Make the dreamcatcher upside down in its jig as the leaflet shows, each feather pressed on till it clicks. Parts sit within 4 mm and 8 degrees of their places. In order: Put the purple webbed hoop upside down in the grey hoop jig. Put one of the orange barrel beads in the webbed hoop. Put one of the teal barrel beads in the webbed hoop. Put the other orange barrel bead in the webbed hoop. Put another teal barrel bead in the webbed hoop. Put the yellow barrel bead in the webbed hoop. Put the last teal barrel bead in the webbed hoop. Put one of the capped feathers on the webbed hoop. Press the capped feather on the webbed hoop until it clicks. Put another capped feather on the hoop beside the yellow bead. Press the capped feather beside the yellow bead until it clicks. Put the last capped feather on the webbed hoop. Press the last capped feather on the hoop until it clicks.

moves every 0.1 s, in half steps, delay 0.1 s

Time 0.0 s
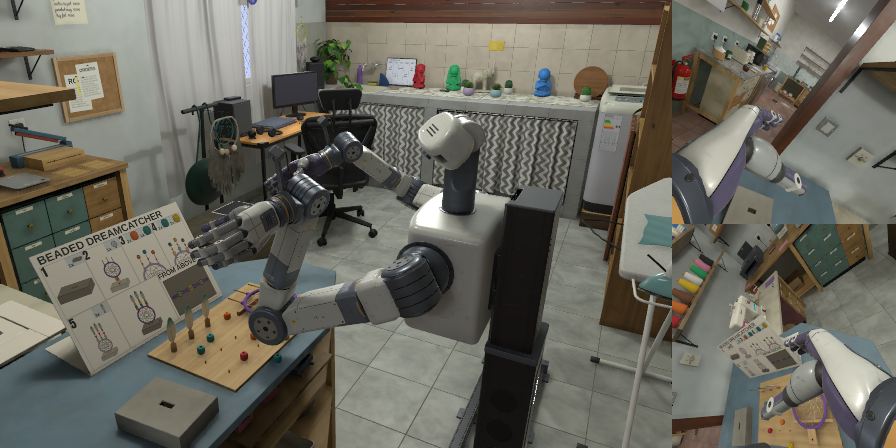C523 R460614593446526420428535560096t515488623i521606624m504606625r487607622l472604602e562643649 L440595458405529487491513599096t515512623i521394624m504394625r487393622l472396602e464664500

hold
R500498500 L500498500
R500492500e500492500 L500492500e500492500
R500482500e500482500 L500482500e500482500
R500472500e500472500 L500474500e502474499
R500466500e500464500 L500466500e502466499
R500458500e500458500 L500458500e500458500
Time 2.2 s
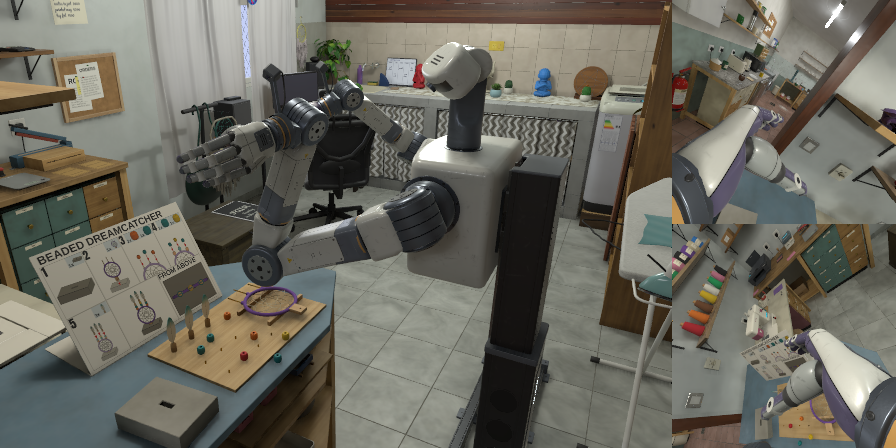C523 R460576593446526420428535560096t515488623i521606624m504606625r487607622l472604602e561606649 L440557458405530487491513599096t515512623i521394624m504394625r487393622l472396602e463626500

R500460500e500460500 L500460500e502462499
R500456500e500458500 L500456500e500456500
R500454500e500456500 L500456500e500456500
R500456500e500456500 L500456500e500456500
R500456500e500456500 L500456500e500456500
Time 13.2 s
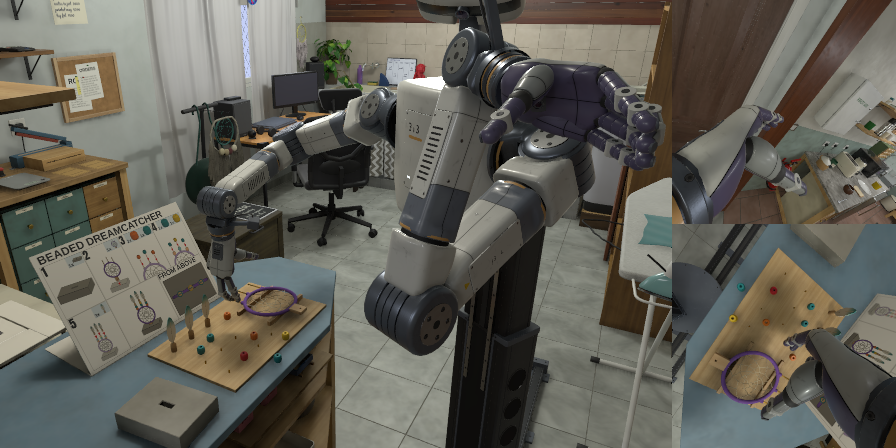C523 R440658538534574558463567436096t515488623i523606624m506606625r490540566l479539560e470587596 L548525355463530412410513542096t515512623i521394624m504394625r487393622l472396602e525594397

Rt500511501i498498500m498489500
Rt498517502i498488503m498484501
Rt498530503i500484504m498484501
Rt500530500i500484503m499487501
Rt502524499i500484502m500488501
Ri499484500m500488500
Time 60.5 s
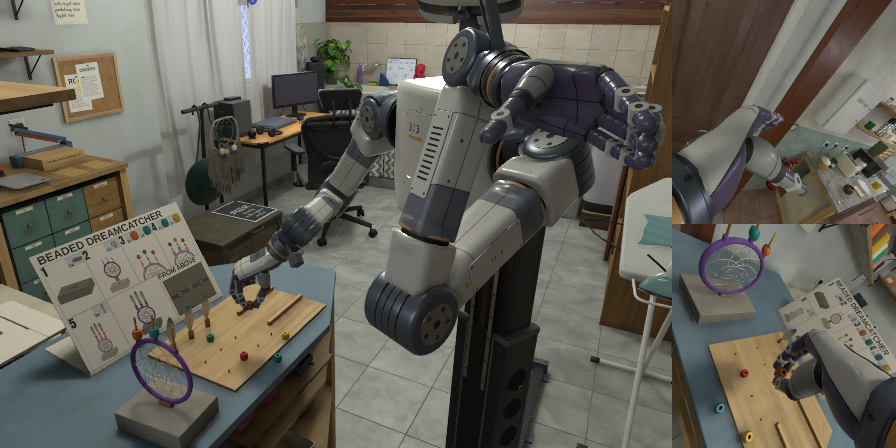C523 R449657504487599505403488480009t514532624i524554626m506558625r490543556l478542551e498622588 L548525355463529412410513542096t515512623i521394624m504394625r487393622l472396602e525594397

R504470455498464501500
R501470454500462500500e460480497
R497470455499462498500
R493470456499462498500
R493472456499464498500
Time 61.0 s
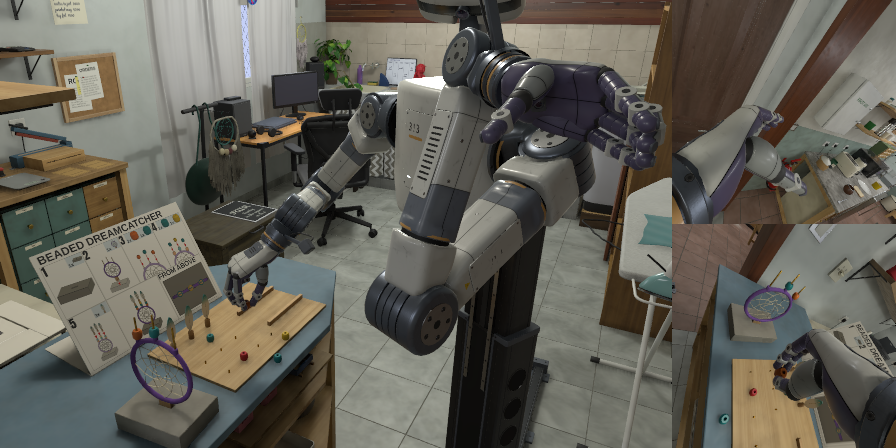C523 R449649492486599500415488448009t514532624i524554626m506558625r490543556l478542551e489617587 L548525355463530412410513542096t515512623i521394624m504394625r487393622l472396602e525594397

R490472455500464500500
R487472455500462500500
R484472455500462500500
R481474457499462498500
R478474456497462500500
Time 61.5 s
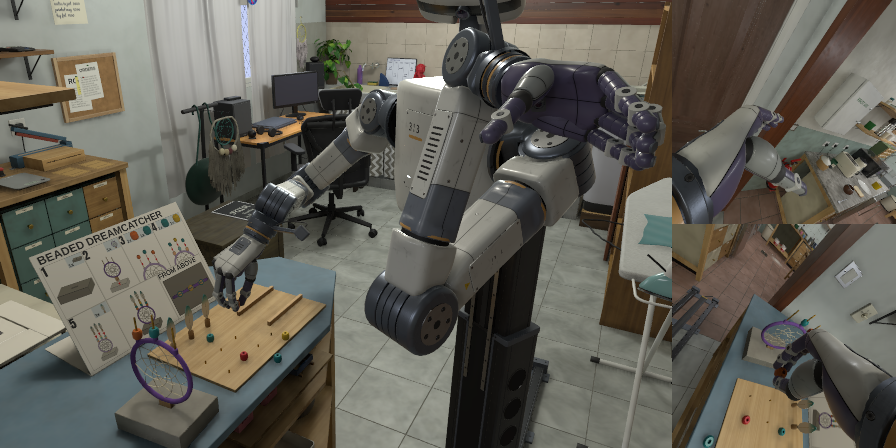C523 R446642479487599496438488422009t514532624i524554626m506558625r490543556l478542551e478613582 L548525355463530412410513542096t515512623i521394624m504394625r487393622l472396602e525594397

R477474458497462500500
R477474458500464500500
R472474458500464500500
R471476460500462500500
R473480463499464498500
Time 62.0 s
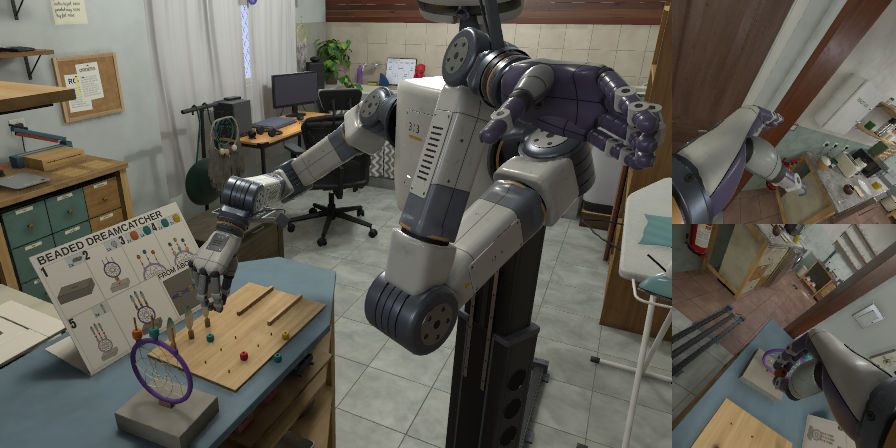C523 R440635468489599492468489406009t514532624i524554626m506558625r490543556l478542551e468607575 L548525355463530412410513542096t515512623i521394624m504394625r487393622l472396602e525594397

R482486476497478500500
hold
R500500500
hold
R499498498500498500500
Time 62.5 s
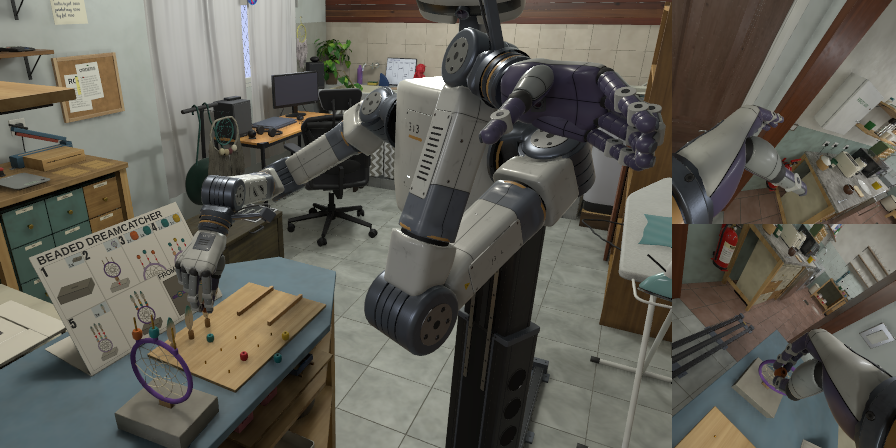C523 R437633464491599489481488403009t514532624i524554626m506558625r490543556l478542551e464605570 L548525355463529412410513542096t515512623i521394624m504394625r487393622l472396602e525594397

R485492483500484500500
R472486468500470500500
R463482460500464500500
R463484460500462500500t500511497i498493497
R463486460500462500500
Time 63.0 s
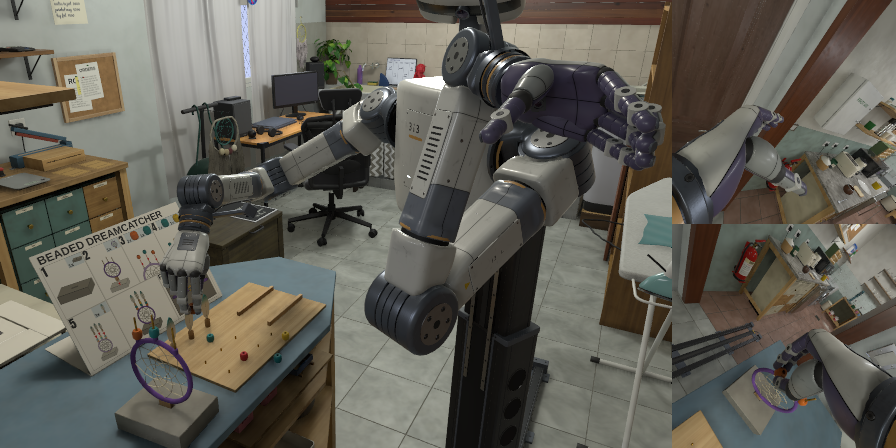C523 R431630457493599488502488401009t514532624i524554626m506558625r490543556l478542551e459603563 L548525355463530412410513542096t515512623i521394624m504394625r487393622l472396602e525594397

R464488464500464500500
R470494470498470501500
R479502478498478501500
R489506488500486500500
R495506496
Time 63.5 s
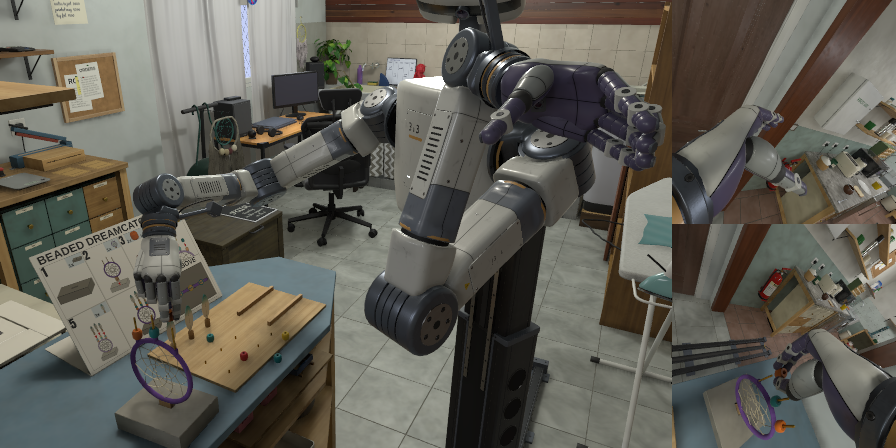C523 R424628449497599486528487405009t513531624i524553625m506558625r490543556l478542551e454600548 L548525355463530412410513542096t515512623i521394624m504394625r487393622l472396602e525594397

hold
hold
Rt503512497i498494498m500494497
hold
R500502500501500502500
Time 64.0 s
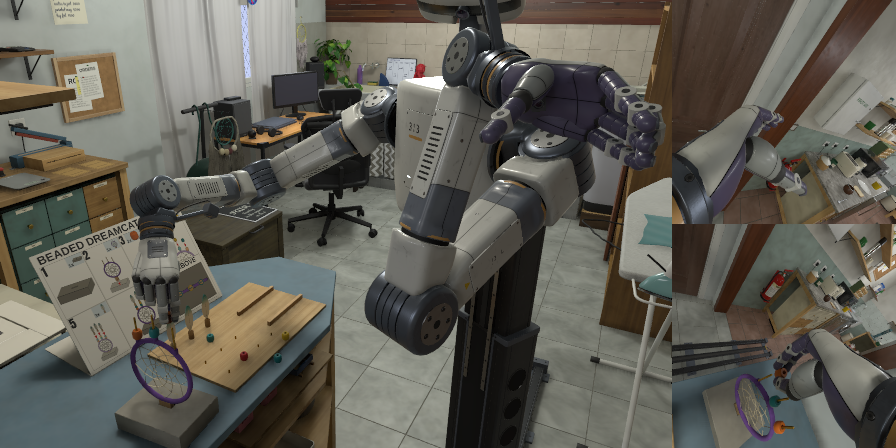C523 R424629449497599486529488405009t514531624i524553625m506558625r490543556l478542551e454600547 L548525355463530412410513542096t515512623i521394624m504394625r487393622l472396602e525594397

R504510499504500502500
R509520499505500504500
R508524497505500504500
R503522498
R500526500
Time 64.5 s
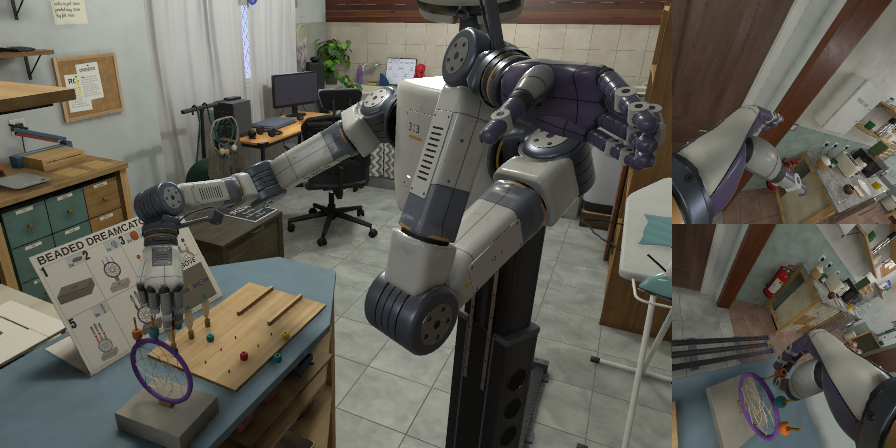C523 R425633449495599489530491405009t514531624i524554626m506558625r490543556l478542551e454600547 L548525355463530412410513542096t515512623i521394624m504394625r487393622l472396602e525594397

R500534500
R500540500
R500540500
R500532500
R500522500
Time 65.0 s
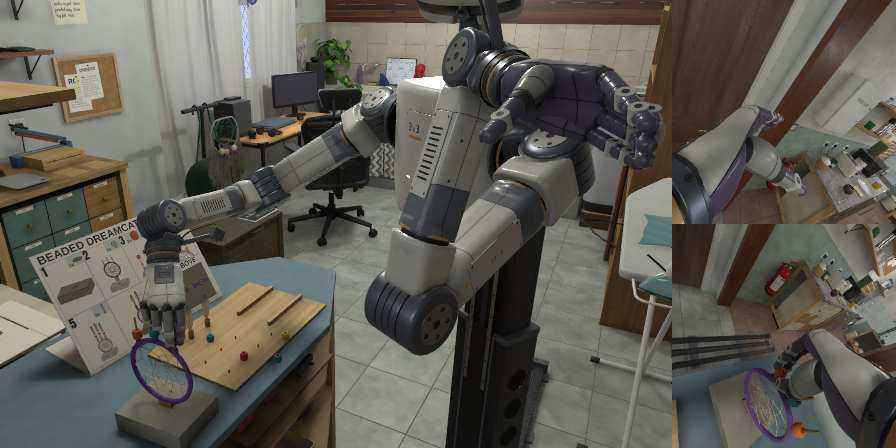C523 R425642449495599490530491405009t514531624i524554626m506558625r490543556l478542551e456604546 L548525355463530412410513542096t515512623i521394624m504394625r487393622l472396602e525594397

R500512500
hold
hold
Rt501506499i499496499m500497499
Rt500501500i500499500m500499500
Rt500498500i500502500m500502500
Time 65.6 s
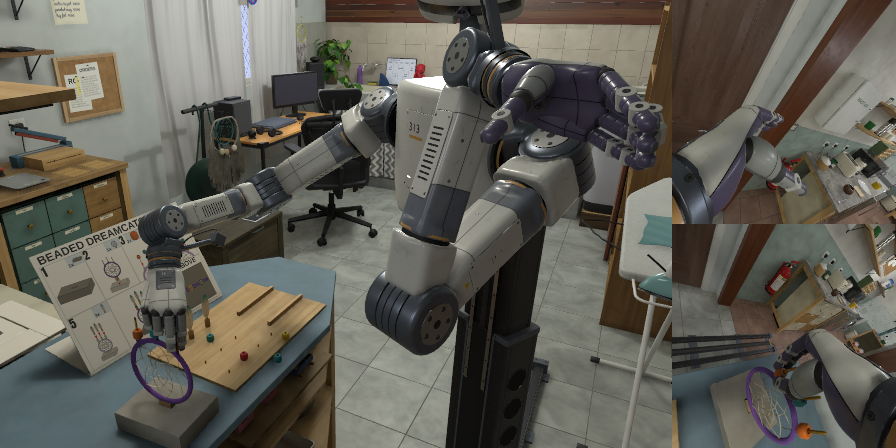C523 R425644449495599489530491405010t514531624i524554626m506558625r490543556l478542551e457605546 L548525355463529412410513542096t515512623i521394624m504394625r487393622l472396602e525594397

Rt500496500i500504500m500504500
Rt501490500i500518501m500511500r500499502l500499501
Rt501488499i500520499m500514500r500497503l501497503
R500498500t501494500i500513499m500510500r500498506l500499504
Rt500499500r500499504l500499503
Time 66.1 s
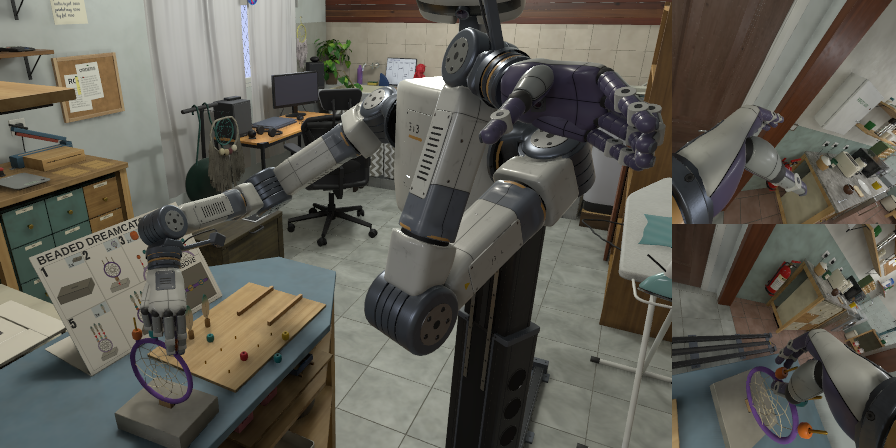C523 R425644449495599490530492405031t514522625i524568626m506568625r490541558l478541552e457605546 L548525355463530412410513542096t515512623i521394624m504394625r487393622l472396602e525594397

Rt500502500r500500503l501499506
Rr500500502
R500492500r500500502
R500480500r500500502
R500464500r500500502
